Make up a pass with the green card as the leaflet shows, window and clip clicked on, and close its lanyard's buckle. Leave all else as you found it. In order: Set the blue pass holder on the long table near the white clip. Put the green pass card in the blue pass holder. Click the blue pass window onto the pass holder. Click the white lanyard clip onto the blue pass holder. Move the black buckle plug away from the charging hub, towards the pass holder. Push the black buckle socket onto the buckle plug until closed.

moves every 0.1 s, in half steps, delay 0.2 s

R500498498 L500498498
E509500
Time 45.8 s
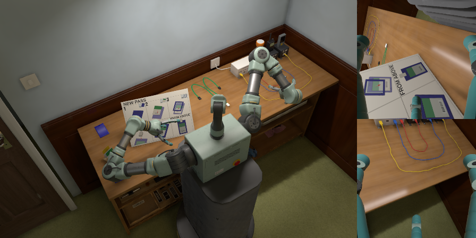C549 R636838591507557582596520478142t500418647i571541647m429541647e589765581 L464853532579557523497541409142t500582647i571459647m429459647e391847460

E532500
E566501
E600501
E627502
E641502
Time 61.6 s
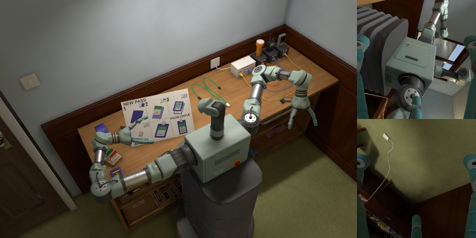C549 R639825516502588452576529558142t500418647i571541647m429541647e601807592 L438816498594517529491431571142t500582647i571459647m429459647e394809412

R455348456447492508500e529508488
R439346468445496510500e532510486
R421348478445502515500e546518480
R406356491447508518500e555522475
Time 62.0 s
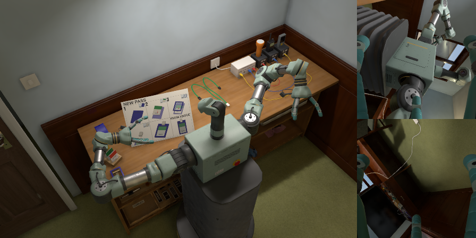C549 R633796506506567426569550551142t500418647i571541647m429541647e607807590 L438816498594517529491431571142t500582647i571459647m429459647e394809412

R392372502451516523500e574524461
R385396516457522523500e585524449
R389424526465524524500e595520436
R398450534472526523500e599516425
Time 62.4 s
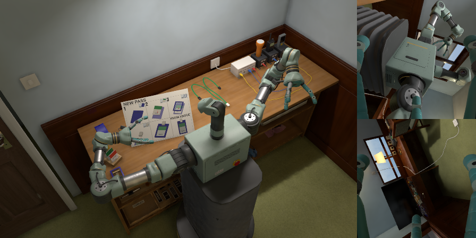C549 R618773504498544410565568532142t500418647i571541647m429541647e615810586 L437816498594517529491431571142t500582647i571459647m429459647e394809412

R409470538480526522500e598506415
R418484543483526520500e594496407
R427496546486526520500e586486404
R435504550487526519500e578478400
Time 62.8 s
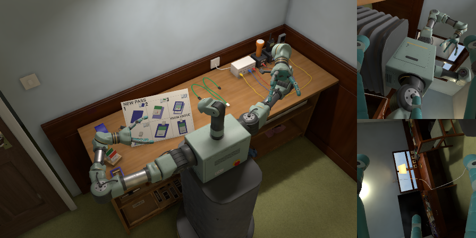C549 R596761511477523406556582507142t500418647i571541647m429541647e636812570 L438816498594517529491431571142t500582647i571459647m429459647e394809412

R443514551490526519500e568468398
R454520551493526516500e560462400
R463526549494528515500e548456402
R472530547496528517500e538452405
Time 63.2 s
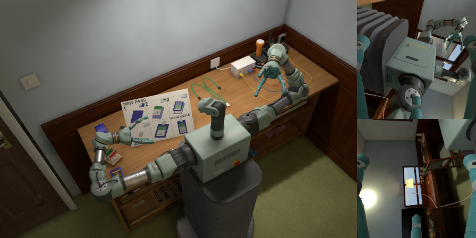C549 R584762520461512409546588491142t500418647i571541647m429541647e649807552 L438816498594517529491431571142t500582647i571459647m429459647e394809412

R479532544497528515500e531448406
R487534540499528514500e522444411
R493532535502526512500e514442417
R498532528503526510500e507440421
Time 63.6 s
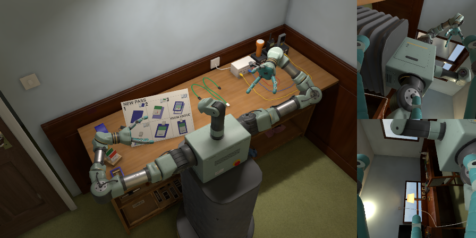C549 R578768530445504417535592481142t500418647i571541647m429541647e656798534 L438816498594517529491430571142t500582647i571459647m429459647e394809412

R502530524503524510500e500444429
R505526519505524509500e496446436
R509524516506522508500e494450440
R509522511508520506500e490452448
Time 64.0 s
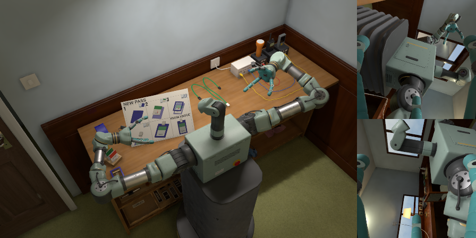C549 R577773535433501426527594477142t500418647i571541647m429541647e657790524 L438816498594517529491431571142t500582647i571459647m429459647e394809412

R509520508507518505500e488456455
R508516506505516503500e487462463
R508512504505514503500e487468469
R507508502504510502500e489474475
